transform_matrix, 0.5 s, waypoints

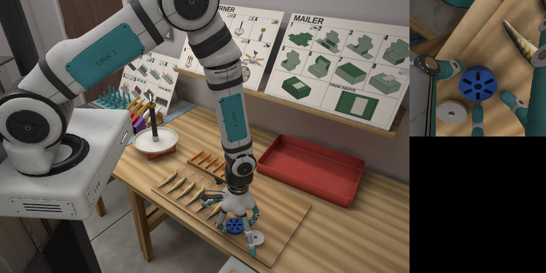R 469 124 853, 0 0 -100, 75 66 0, 69, tips 0 -42 147, 111 -36 131, 25 35 147, -25 34 147, -113 -37 129. Base. Camera 420 -452 1561, -6 83 -56, 100 7 -1
matrix: -0.660 0.751 -0.002 0.469 0.751 0.660 0.002 0.124 0.003 0.000 -1.000 0.853; gripper: 0.069; thumb: 0.000 -0.042 0.147; index: 0.111 -0.036 0.131; middle: 0.025 0.035 0.147; ring: -0.025 0.034 0.147; little: -0.113 -0.037 0.129
base: 0.000 0.000 0.000

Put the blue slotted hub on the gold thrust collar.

matrix: -0.660 0.752 0.001 0.469 0.752 0.660 0.003 0.125 0.002 0.003 -1.000 0.845; gripper: 0.049; thumb: 0.000 -0.031 0.147; index: 0.113 -0.036 0.129; middle: 0.019 0.026 0.147; ring: -0.019 0.026 0.147
